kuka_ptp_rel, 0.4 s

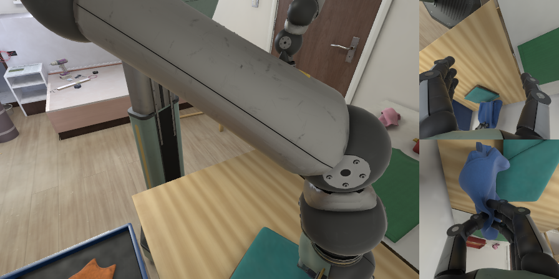R joints 81 47 -107 62 -48 20 -63, 657 -350 184, 19 34 -92, -98 12 -16, 5, tips 0 -9 143, 23 4 144, 0 14 147, -23 7 145. L joints 86 25 -110 117 -63 -19 28, 415 42 208, 10 -15 -98, 87 50 1, 122, tips 0 71 145, 23 -69 147, 0 -69 146, -23 -69 147. Torso joints 923. Base. Camera 580 -618 594, -44 67 -59, 84 55 0

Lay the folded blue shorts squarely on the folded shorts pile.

R: PTP_REL {A1 -1.83, A2 2.69, A3 1.04, A4 4.98, A5 2.97, A6 -4.55, A7 1.53}
R: GRIP(0.0)
L: GRIP(121.1)
